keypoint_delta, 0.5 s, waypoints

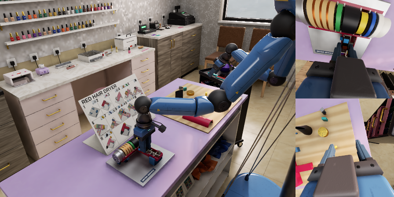R 447 571 1466, -36 87 35, 70 0 72, 68. L -35 656 782, 0 100 0, 63 0 78, 25. Base. Camera 730, -2 46 89, 100 4 0

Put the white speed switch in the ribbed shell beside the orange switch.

R500500500500500500500500500 L500497500 B500500500
